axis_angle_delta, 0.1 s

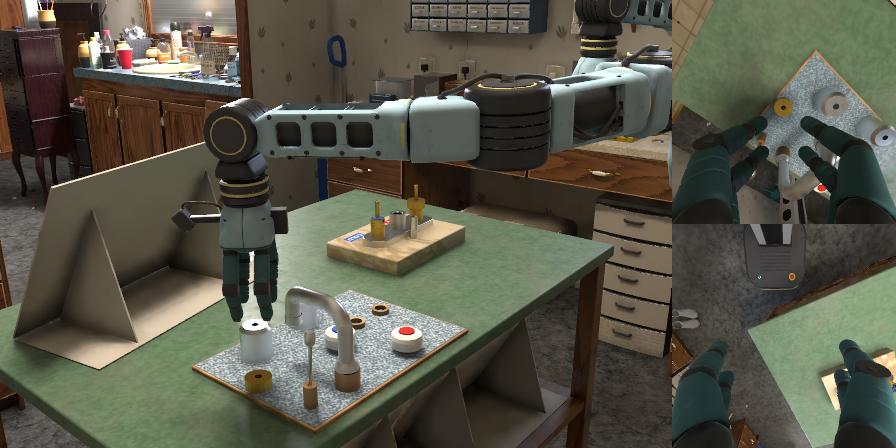R 343 61 1085, 0 0 -100, 0 100 0, 112, tips 19 -66 131, 19 66 131, -19 66 131, -19 -66 131. L 192 753 971, 0 -1 -100, 89 -45 0, 33, tips 19 25 131, 19 -25 131, -19 -25 131, -19 24 131. Base. Camera -618 1008 1356, 86 -40 -32, -43 -90 -3

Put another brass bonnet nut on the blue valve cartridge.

right position: 0.0 0.0 0.0; rotation: -0.10 0.99 -0.01 0.1
left position: -0.3 0.5 -5.6; rotation: 0.85 0.26 0.47 0.9; gripper: 3.4; thumb: 0.0 0.0 0.0; index: 0.0 0.0 0.0; middle: 0.0 0.0 0.0; ring: 0.0 0.0 0.0
base: 0.0 0.0 0.0
